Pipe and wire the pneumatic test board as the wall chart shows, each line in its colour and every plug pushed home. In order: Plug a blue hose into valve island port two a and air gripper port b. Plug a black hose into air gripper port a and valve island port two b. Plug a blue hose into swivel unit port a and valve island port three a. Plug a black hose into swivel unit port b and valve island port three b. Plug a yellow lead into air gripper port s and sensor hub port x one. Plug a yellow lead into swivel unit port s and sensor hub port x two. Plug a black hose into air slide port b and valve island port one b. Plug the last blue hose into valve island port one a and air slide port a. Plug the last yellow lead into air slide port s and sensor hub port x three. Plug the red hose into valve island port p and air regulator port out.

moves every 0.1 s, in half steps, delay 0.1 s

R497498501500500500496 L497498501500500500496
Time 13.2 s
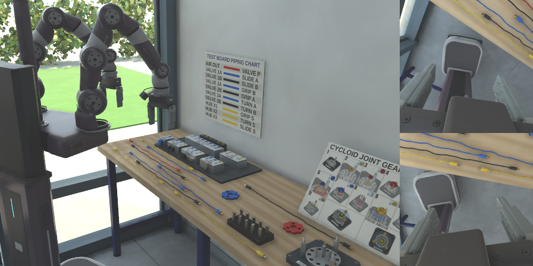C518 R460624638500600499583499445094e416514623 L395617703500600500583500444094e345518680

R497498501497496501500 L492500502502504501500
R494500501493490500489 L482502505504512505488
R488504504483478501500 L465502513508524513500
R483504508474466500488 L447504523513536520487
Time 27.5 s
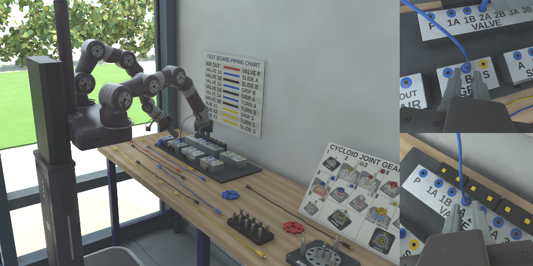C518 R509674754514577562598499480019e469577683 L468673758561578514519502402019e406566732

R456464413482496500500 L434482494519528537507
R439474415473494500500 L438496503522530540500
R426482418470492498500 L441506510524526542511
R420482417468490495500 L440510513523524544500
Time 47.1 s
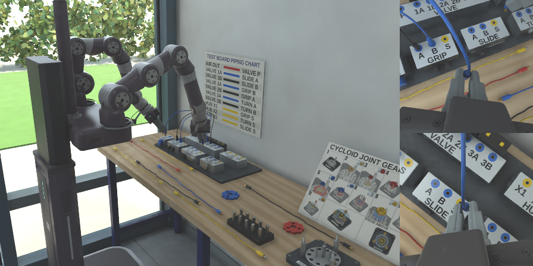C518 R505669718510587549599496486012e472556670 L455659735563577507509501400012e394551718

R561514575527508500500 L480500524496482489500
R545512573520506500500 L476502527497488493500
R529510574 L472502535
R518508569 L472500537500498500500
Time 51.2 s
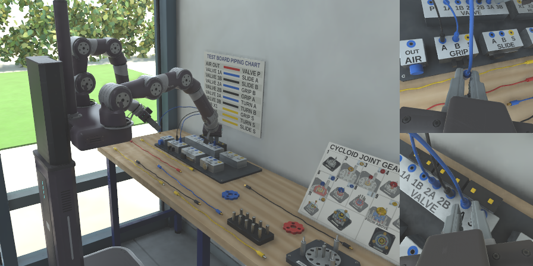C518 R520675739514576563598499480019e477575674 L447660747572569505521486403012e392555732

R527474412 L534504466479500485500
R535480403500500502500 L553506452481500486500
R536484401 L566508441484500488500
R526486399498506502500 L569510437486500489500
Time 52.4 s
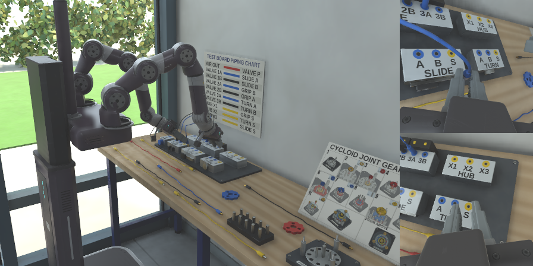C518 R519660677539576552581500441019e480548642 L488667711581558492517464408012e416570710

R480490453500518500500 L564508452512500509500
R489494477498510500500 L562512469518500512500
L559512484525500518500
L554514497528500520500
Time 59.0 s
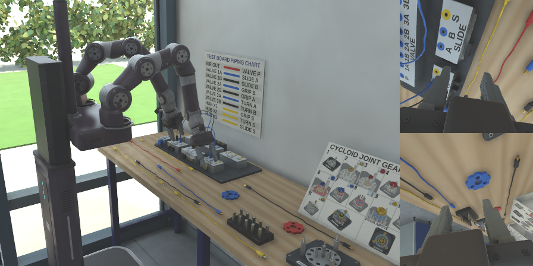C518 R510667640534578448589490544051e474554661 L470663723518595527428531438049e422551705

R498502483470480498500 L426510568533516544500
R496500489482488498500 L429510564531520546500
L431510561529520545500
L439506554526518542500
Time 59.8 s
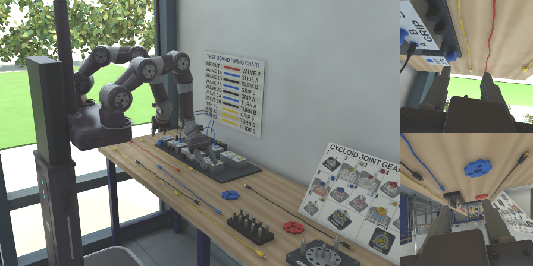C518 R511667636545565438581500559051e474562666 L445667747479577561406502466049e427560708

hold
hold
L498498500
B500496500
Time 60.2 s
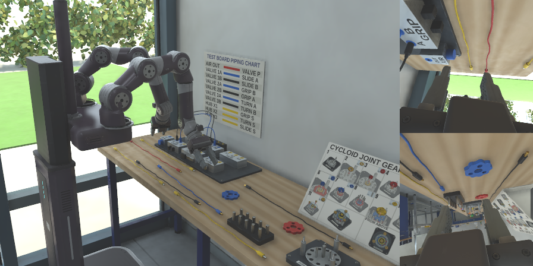C518 R511667636545565438581500558051e474562666 L444667747478576562406500467049e428561708

B500490500
B500482500
B501475500
R501502494 B501468500
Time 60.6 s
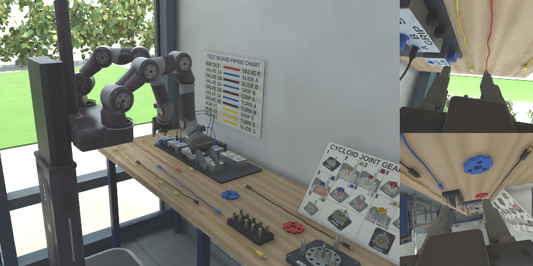C518 R514667632545564438581500558051e477562663 L447667743478576561406500467049e430561704

B500462500
B500456501
B501450501
B501445500
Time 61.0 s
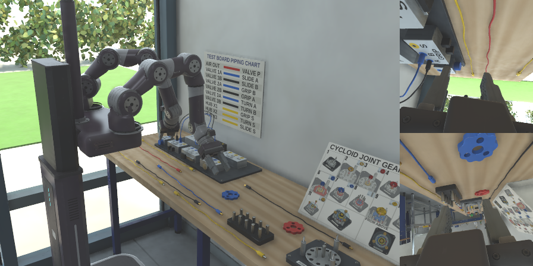C518 R524667618545565438581500559051e486562650 L458667729478576561406500466049e440561691

B501440500
B501437500
B501433501
B501432501
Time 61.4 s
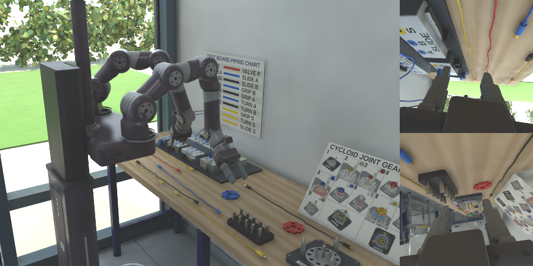C518 R540668596545565438581500559051e502562629 L474667707478576562406500466049e455561670

B501430500
B501429500
B501429501
B501430501
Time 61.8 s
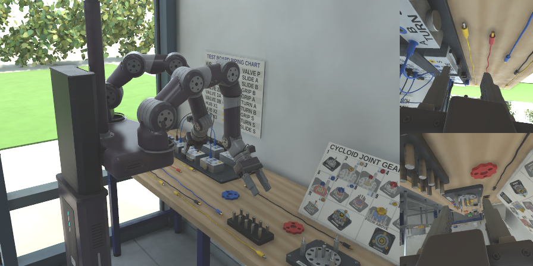C518 R559668571545565438581500559051e520562604 L492667682478576562406500466049e473561645

B501431500
B501433500
B500436500
B500440501
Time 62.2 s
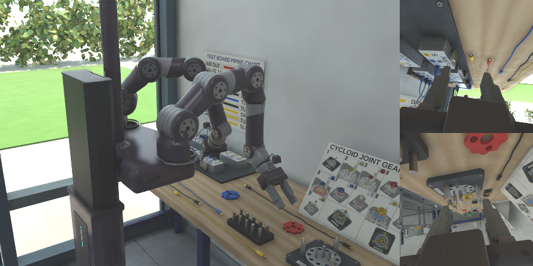C518 R579668544545565439581500559051e542562574 L512667655478576562406500466049e496561615

B501445501
B501450500
B501455500
B501462500
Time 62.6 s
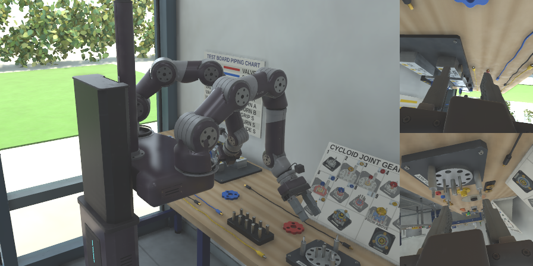C518 R592668527545565439581500559051e555562556 L525667637478576562406500466049e509561598

B500467500
B500474500
B500482500
B500489500
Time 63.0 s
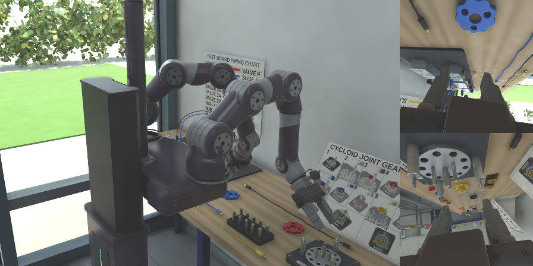C518 R599668517545565439581500559051e561562548 L532667628478576562406500466049e515561589

hold
hold
R500498502 L500500502
R510502508 L510502508
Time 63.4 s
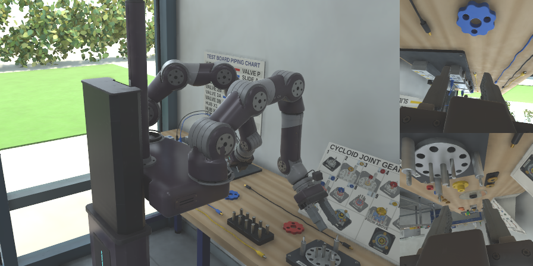C518 R600668517545565439581500559051e563562546 L533667627478576561406500466049e516561587

R525506518 L525504518
R544510534 L544510534
R557514548 L561514547
R563514555 L566518552
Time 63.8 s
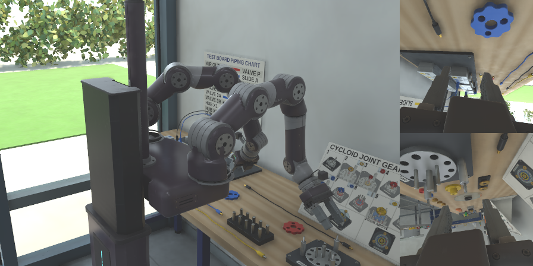C518 R609670523545564438581500559051e565567548 L542669634477576561406500465049e520567592

R562514553 L563516549
R548510540 L549512538
R531506525 L532506524
R515502514 L515502514
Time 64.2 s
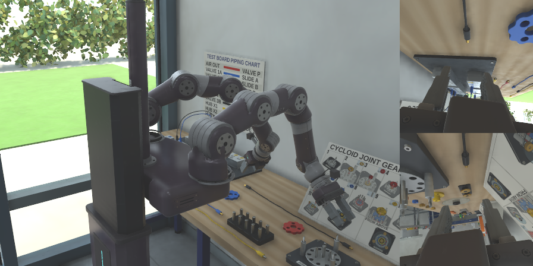C518 R620673532545564438581500559051e567573550 L553672642477576561406499465049e523575596

hold
hold
R498498500500500500500
R498498500
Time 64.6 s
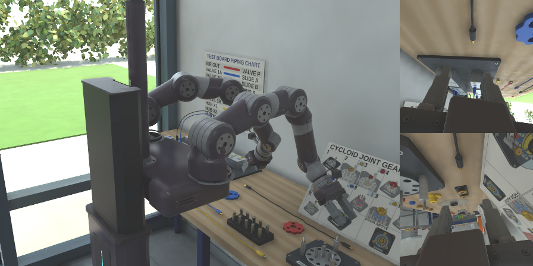C518 R621673533545564438581500559051e567575550 L554672643477576561406500466049e523576597

hold
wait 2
L498498498
hold
hold
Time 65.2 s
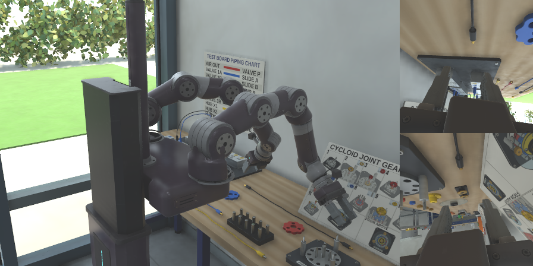C518 R621673533545564438581500559051e567575550 L554672643478576562406500466049e523576597

L498498500
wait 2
R498508498500500500465 L498510500500498500468
R498522498 L498522500500496500500
R500534498500502500500 L498534502500496500500
R500540498500504500500 L498540502500496500500
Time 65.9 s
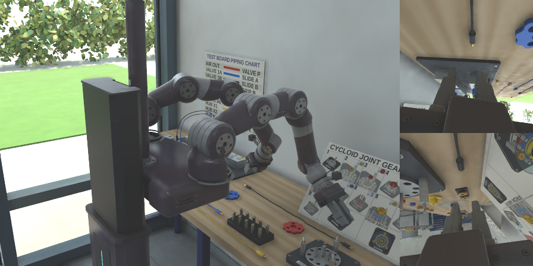C518 R621676533545564438581500559016e568577550 L554675643476576561407500464018e524579597

R500542498 L496544499500494498500
R500542498500502498500 L497542497500494498500e516536504
R498536500e502528500 L498536500500496500500e517530506
R498530500e505516503 L498530500500498500500e509528504
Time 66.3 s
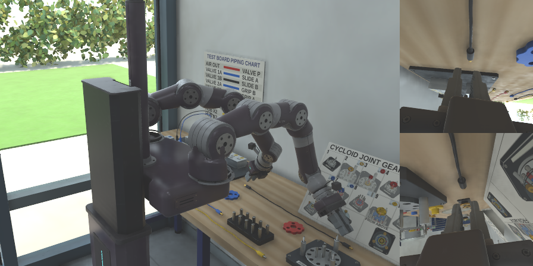C518 R622685532543564437582500557016e569587550 L554684643474575560408500460017e526588597

R498528500500500500500 L498528500
R498530500e493544494 L496530499e502518500
R500526500 L496526499
R496520499 L496522499
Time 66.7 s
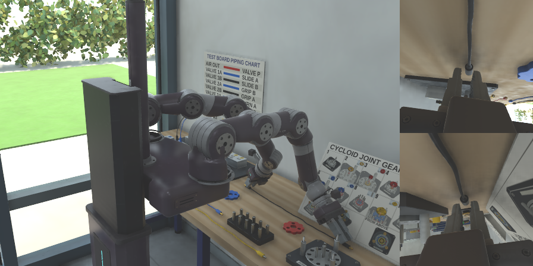C518 R622692532543564436583500556016e570594551 L554691643473575560409500459017e528594598

R498510500 L498512500
R498506502
R498506502500500500484 L498510500498500500483
hold
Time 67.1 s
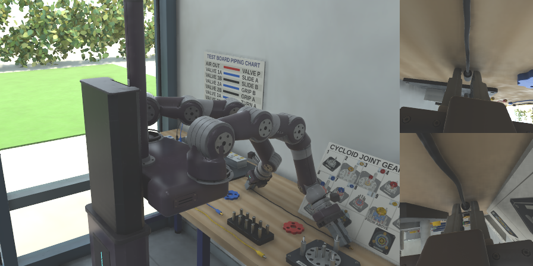C518 R622694532544564436583500556015e569597550 L554693643473575561409501459017e528596598

hold
R502506502504500501500
hold
hold
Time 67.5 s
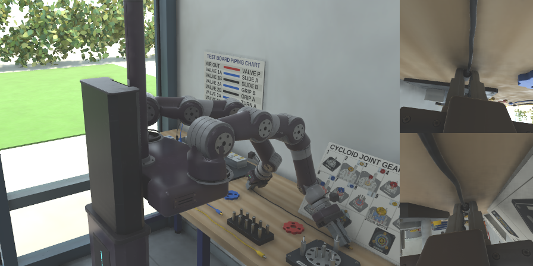C518 R622694532543563436583500556012e569598550 L554693643474575561409501459011e528597598

R501494504 L496498499
R497480505504500501500 L495482495496498499500
R487456505511500505500 L491458484492496492500
R470438504519500506500 L484438472486492482500
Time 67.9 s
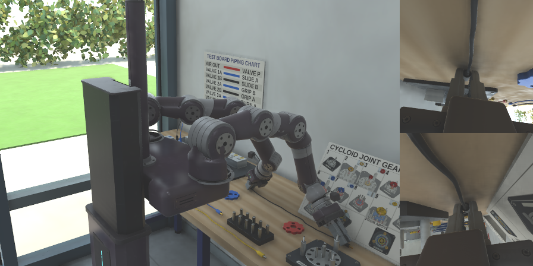C518 R622693533543565437583500556011e569595551 L554692643474576560409500459011e528594598

R456434502531502509500 L472434459475486474500
R448438503540504513500 L464436451469482466500
R446442504544506514500 L462438448466480462500
R444442504546510514500 L462438448464478461500
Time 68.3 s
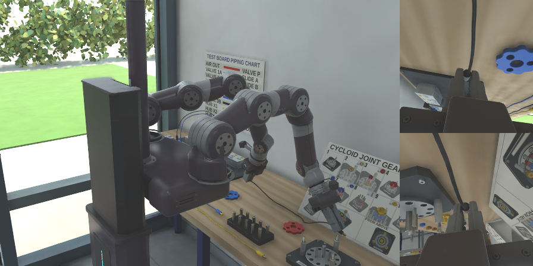C518 R614680534539579453583492555011e568570547 L550679634486588545414511451011e525569599

R443442506548512513500 L464440449463476463500
R445446506546512512500 L466444451465476463500
R452452504541512511500 L468450458469476466500
R460458503535512510500 L471456463472478471500
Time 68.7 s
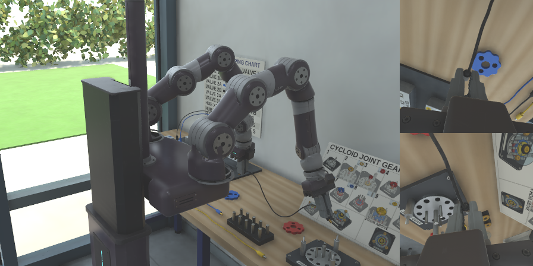C518 R602668536528594481588482544011e563549535 L543666623508598520428520434011e513546602

R464464504533512509500 L475462466474476472500
R468466507535516508500e499478479 L478468470474470470500e434478500
R471470510537518508500e498468463 L482472478474466470500
R479480512537520508500e506480466 L492480490476462472500
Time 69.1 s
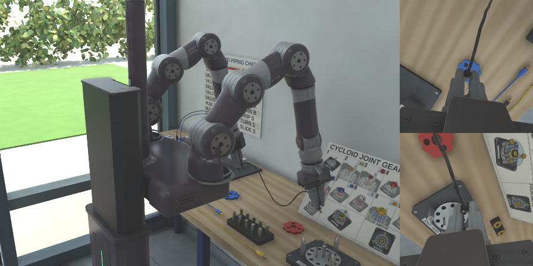C518 R595659537522598504593478529011e559538526 L539657617529596505447520417011e500537603

R492488517537524508500e515492471 L502486502478460470500e469504511
R500492520539528509500e517500471 L506488508480458469500
R498490520541530511500e515504469 L506486510483458467500
R496488520542532512500e515508469 L506484512485458466500
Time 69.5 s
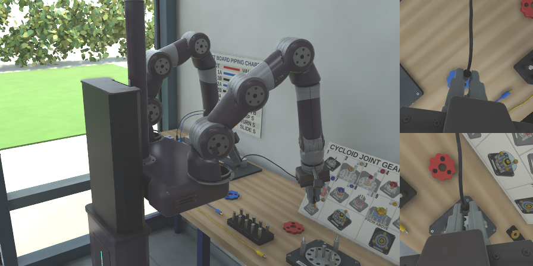C518 R592656541518594527598480506011e561535519 L539654616549587500479513403011e493538605

R496486520542534512500e517512471 L506486512489460467500
R498486520542534512500e518514473 L505486513493464468500
R500488516539528511500e518516475 L503488513494470472500
R501492513527520506500e514514483 L500490508496480481500
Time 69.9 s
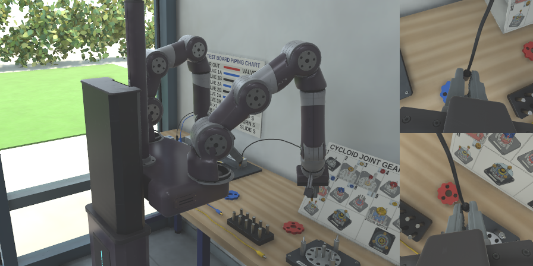C518 R591654545520584551597492476011e564537513 L540651618568573511511505401011e490541606

R498494508518512504500e510510490 L501494504499488487500
Re505504495 L500496502
hold
hold
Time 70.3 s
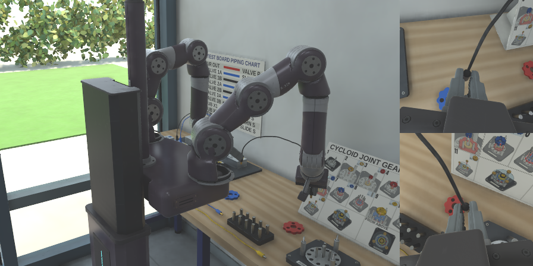C518 R592653547522577560594500466011e566540511 L541650620573566517522501402011e491544605

hold
B500501500
B500507500
B499515500
B499523500
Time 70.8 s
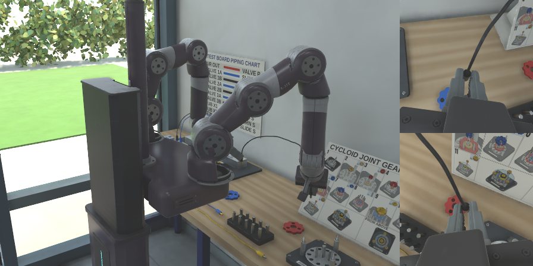C518 R591653547522577560594500466011e566540512 L540650620573566517521501402011e490544606

B499531500
B499538500
B498543500
B498549500
